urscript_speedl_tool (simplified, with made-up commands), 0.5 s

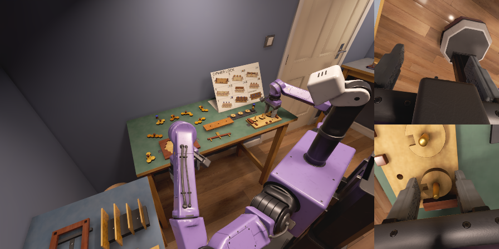R 534 720 971, 1 100 0, -37 0 93, 53. L -39 557 388, 0 100 0, 75 0 66, 94. Base. Camera 748, -4 63 78, 100 7 0

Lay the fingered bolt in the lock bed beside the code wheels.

right: speedl(in_tool([0.079, -0.005, -0.101, 0.00, 0.00, 0.00]), a=5)
right: rq_move(111)
left: speedl(in_tool([0.000, 0.000, 0.000, 0.00, 0.00, 0.00]), a=5)
left: rq_move(0)
set_base([0.000, 0.000, 0.000])
